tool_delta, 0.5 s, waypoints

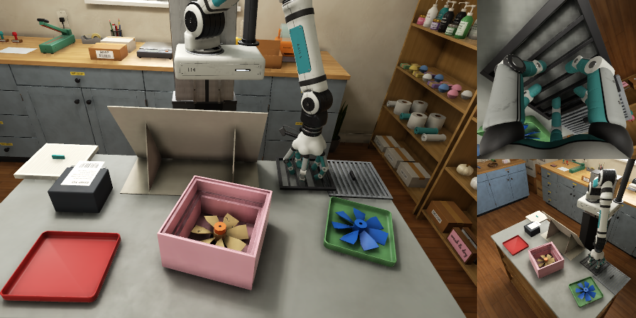R 250 579 794, 4 100 1, 100 -4 -3, 66, tips 0 -40 146, 35 -12 145, 24 34 146, -25 34 147, -35 -12 146. Base. Camera 599, 3 56 83, 100 -5 0

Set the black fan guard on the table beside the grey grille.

R500499503500500500502t500499500i501500500m500501500r500501500l499500500 B500500500
